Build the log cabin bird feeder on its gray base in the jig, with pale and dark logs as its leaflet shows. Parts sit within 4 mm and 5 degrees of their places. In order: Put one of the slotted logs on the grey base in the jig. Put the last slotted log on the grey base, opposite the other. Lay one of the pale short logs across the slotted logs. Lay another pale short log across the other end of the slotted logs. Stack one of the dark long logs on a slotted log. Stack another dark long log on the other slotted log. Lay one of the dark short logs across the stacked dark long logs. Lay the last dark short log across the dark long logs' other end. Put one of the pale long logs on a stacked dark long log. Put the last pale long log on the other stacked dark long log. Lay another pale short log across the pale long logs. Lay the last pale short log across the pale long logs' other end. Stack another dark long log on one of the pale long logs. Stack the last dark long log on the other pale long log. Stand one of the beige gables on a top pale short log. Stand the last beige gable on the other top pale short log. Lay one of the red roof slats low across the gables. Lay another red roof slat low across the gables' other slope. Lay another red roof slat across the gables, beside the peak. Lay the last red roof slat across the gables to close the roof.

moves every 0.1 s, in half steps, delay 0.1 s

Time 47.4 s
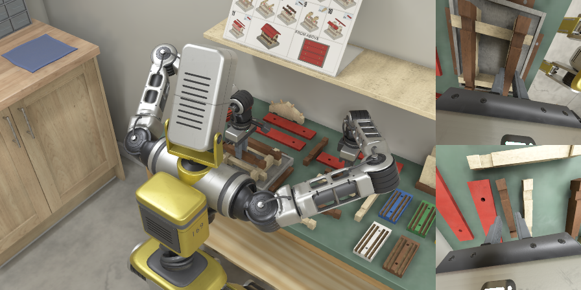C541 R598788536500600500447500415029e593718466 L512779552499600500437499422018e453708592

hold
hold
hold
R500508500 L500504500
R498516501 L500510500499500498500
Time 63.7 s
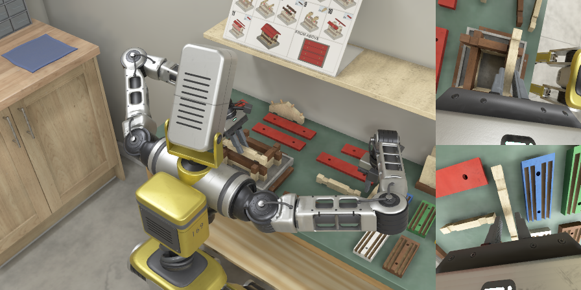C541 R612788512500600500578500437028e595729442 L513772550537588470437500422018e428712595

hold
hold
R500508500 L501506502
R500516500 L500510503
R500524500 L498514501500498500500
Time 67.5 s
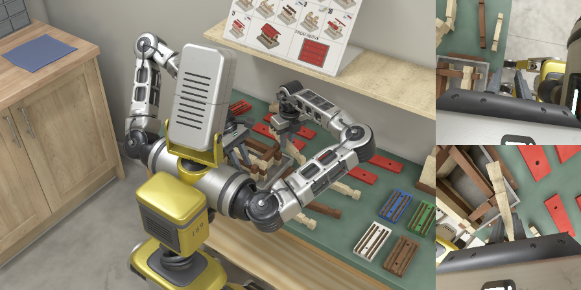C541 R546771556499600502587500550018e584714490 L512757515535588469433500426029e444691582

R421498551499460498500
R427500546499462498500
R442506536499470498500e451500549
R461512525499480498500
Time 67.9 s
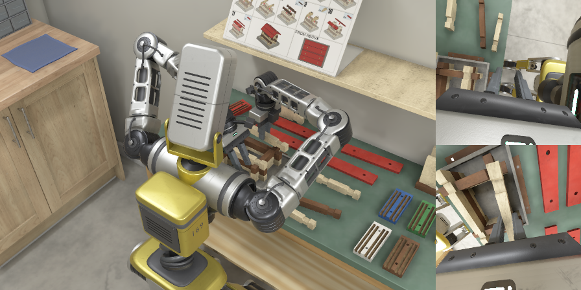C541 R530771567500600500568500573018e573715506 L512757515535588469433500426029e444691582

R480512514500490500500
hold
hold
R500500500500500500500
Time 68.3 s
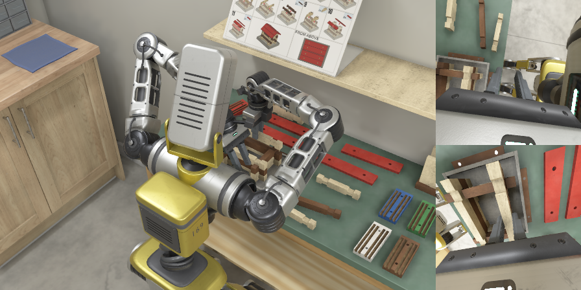C541 R526773569500600500563500578018e568715511 L512757515535588468433500426029e444692582

hold
R500502500
R500506500
R500512500
R499516498
R499516498
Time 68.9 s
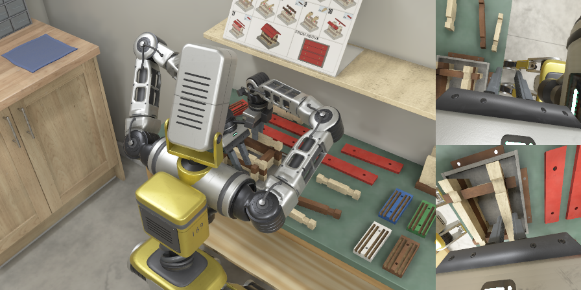C541 R526775569500600500563500578018e568716511 L512757515535588468433500426029e444692582

R500516500
R500514500
R500510500
R500506500
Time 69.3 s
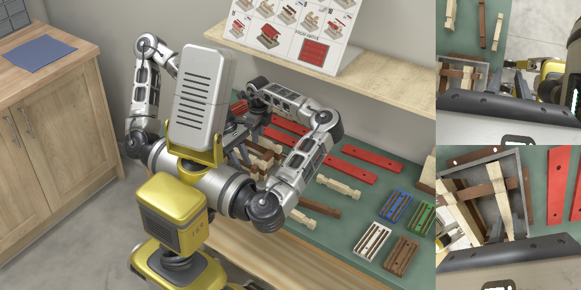C541 R526778569500600500563500578018e569718511 L512757515535588468433500426029e444692582

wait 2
R500500500
hold
R500500500500500500511
hold
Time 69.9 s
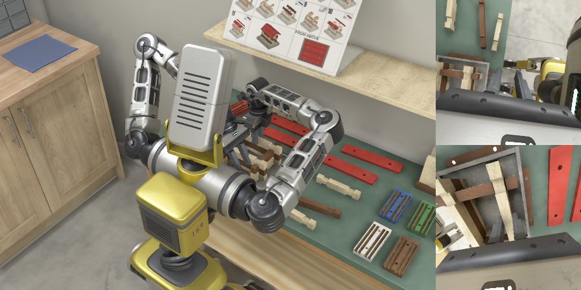C541 R526779569500600500563500578018e569718511 L512757515535588468433500426029e444692582

hold
hold
R500490500 L506498498
R500474500 L515496494
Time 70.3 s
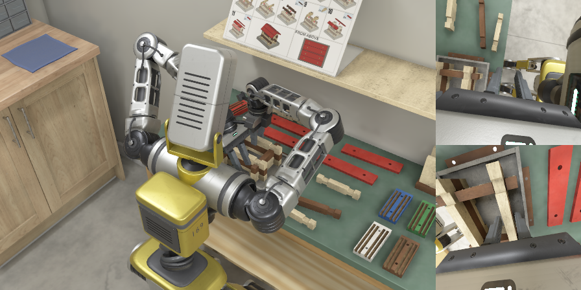C541 R526779569500600500563500578029e569718512 L512757515535588468433500426029e444692582

R508464494 L529504489
R522468487 L542520483
R545476473498498501500 L555536478
R568484457 L568546474
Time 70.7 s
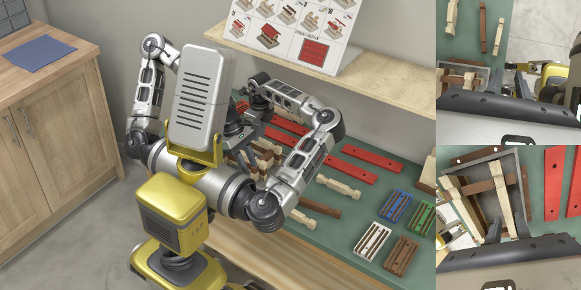C541 R528773568500600500563500578029e570715509 L518759512535588468433500426029e451691580

R582490447498498501500 L572550474e584502463
R589498442497498500500 L572552474e582508459
R590506441497498500500 L569554473e580518461
R593514441 L569554473e576526461
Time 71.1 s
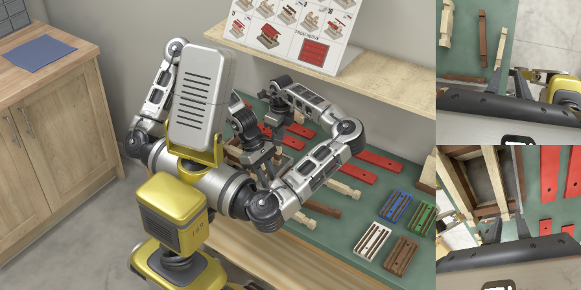C541 R545770557499600499562501579029e582715495 L533770506534588469433500426029e469692572

R593522441 L566554475e569530463
R590530444 L560552477e560532467
R588534445500498497500 L544544483
R588534445502498499500 L526538492
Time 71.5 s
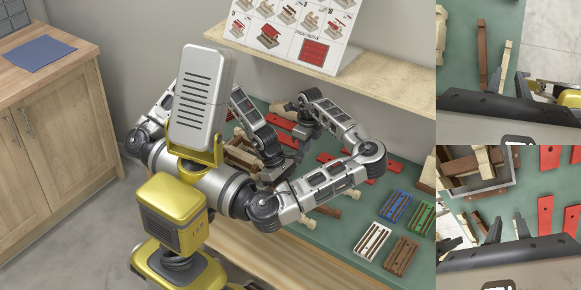C541 R565775544499600498561502579029e591720477 L547782501535588468433500426029e485699564

R584536446e518524426 L512524496
R579538449 L504510499
R564534459502500499500
R540534474 L500500500
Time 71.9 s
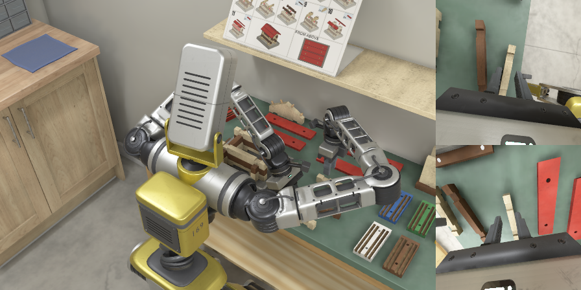C541 R583783532499600499560501580029e596726461 L551787499535588468433500426029e489702562

R521526488
R508512497
hold
hold
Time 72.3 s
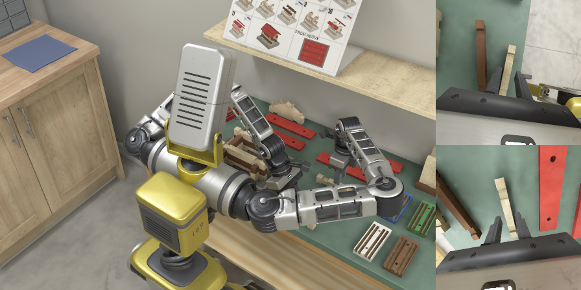C541 R589788528500600500561500580029e596729456 L551787499535588468433500426029e489702561

hold
L501508502
L501516502
L500522500
L500526500
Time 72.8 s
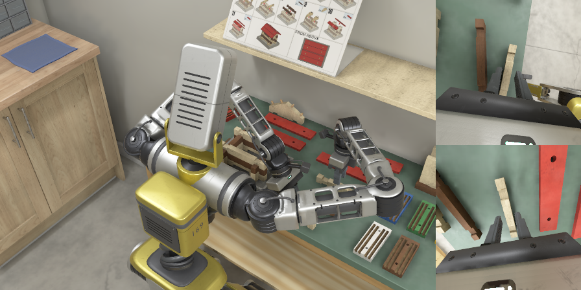C541 R589788528500600500561500580029e596729456 L551789500535588468433500426029e490702561

L500526500
L498522501
L500516500
L500512500
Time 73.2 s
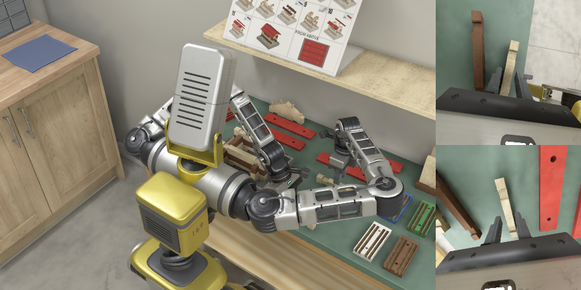C541 R589788528500600500561500580029e596729456 L551794500535588468433500426029e492704560

hold
L500502500
hold
hold
L500500500500500500472
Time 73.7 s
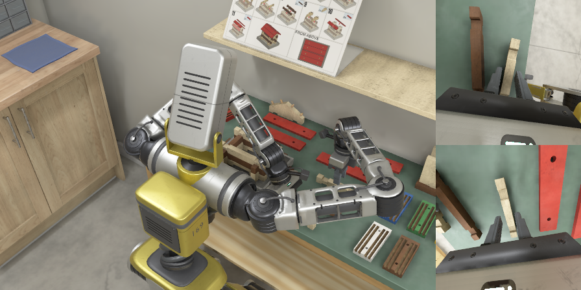C541 R589788528500600500561500580029e596729456 L551796500535588468433500426029e493704559

hold
hold
hold
L498496501
L498480504500498500500
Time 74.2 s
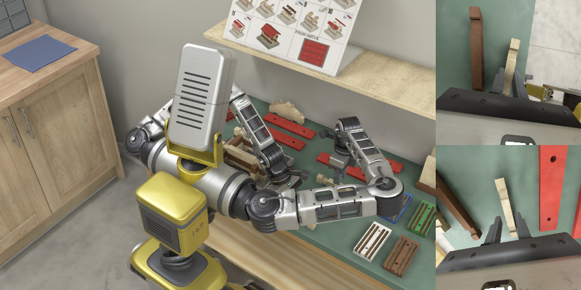C541 R589788528500600500561500580029e596729456 L551796500535588468433500426018e493704559

L496460508500494503500
L481448525500480507500
L467444543500464510500
L459442556501454512500
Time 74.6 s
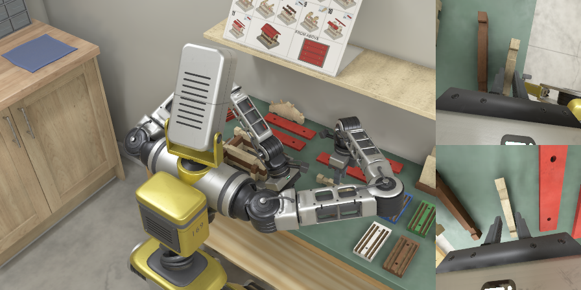C541 R589788528500600500561500580029e596729456 L549788502535589471438499421018e488700561

L453444562501450512500
L451446566500446510500
L451448569501444509500
L449454573503446508500
